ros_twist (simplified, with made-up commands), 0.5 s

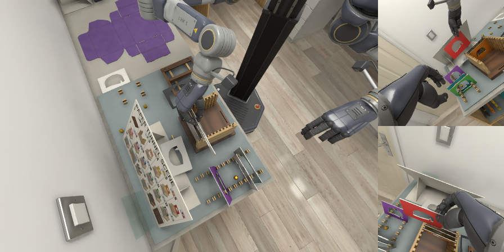R 573 -97 290, 13 34 -93, 80 -59 -10, 0, tips 15 41 124, 24 52 125, 6 53 125, -10 42 56, -22 42 51. L 453 233 302, 32 -10 -94, -71 64 -31, 22, tips 15 -28 124, 24 -66 126, 7 -65 125, -10 -40 66, -21 -39 59. Base. Camera 760 -16 813, -29 -16 -94, -47 88 -1

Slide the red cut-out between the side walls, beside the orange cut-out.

right_twist: {linear: {x: -0.165, y: -0.075, z: -0.019}, angular: {x: -0.12, y: -0.21, z: -0.03}}
right_gripper: {position: 0.000}
right_thumb: {thumb_x: 0.000, thumb_y: 0.000, thumb_z: 0.000}
right_index: {index_x: 0.000, index_y: 0.000, index_z: 0.000}
right_middle: {middle_x: 0.000, middle_y: 0.000, middle_z: 0.000}
right_ring: {ring_x: 0.000, ring_y: 0.000, ring_z: 0.000}
right_little: {little_x: 0.000, little_y: 0.000, little_z: 0.000}
left_twist: {linear: {x: 0.000, y: 0.000, z: 0.000}, angular: {x: 0.00, y: 0.00, z: 0.00}}
left_gripper: {position: 0.022}
left_thumb: {thumb_x: 0.000, thumb_y: 0.000, thumb_z: 0.000}
left_index: {index_x: 0.000, index_y: 0.000, index_z: 0.000}
left_middle: {middle_x: 0.000, middle_y: 0.000, middle_z: 0.000}
left_ring: {ring_x: 0.000, ring_y: 0.000, ring_z: 0.000}
left_little: {little_x: 0.000, little_y: 0.000, little_z: 0.000}
cmd_vel: {linear: {x: 0.000, y: 0.000}, angular: {z: 0.000}}
